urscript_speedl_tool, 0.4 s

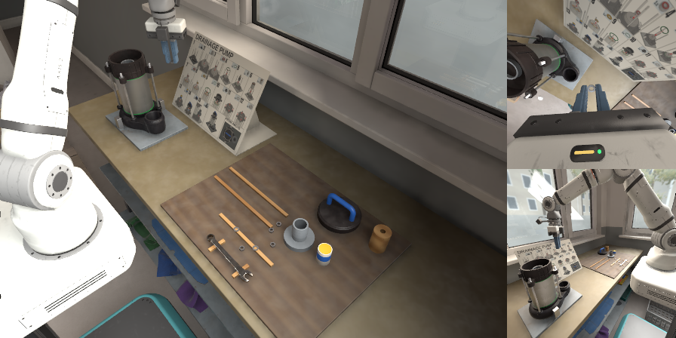R -263 522 1077, 1 100 1, 99 -1 -14, 14. Base. Camera 809, 0 68 73, 100 1 0

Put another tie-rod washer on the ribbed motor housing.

speedl(in_tool([0.162, -0.248, -0.020, 0.00, 0.00, -0.13]), a=5)
rq_move(227)
set_base([0.000, 0.000, 0.000])
